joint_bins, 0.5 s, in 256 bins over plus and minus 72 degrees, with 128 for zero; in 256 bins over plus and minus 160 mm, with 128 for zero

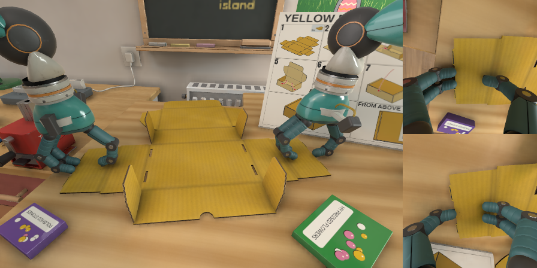R joints 74 52 -72 80 82 -71 -51, 530 -215 3, 0 8 -100, -8 99 8, 42, tips 0 -31 130, 12 28 130, -12 28 131. L joints 98 57 -112 91 -81 47 -36, 495 223 2, 1 -8 -100, 8 -99 8, 42, tips 0 29 129, 12 -30 131, -12 -30 131. Torso joints 459. Base. Head 0 32. Camera 195 0 266, 85 0 -53, 0 -100 0

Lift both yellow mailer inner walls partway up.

130 130 129 131 129 125 129 53 128 129 127 128 128 128 128 128 128 131 130 129 131 129 131 129 54 128 128 128 128 129 128 128 130 127 128 128 128 128 128 128
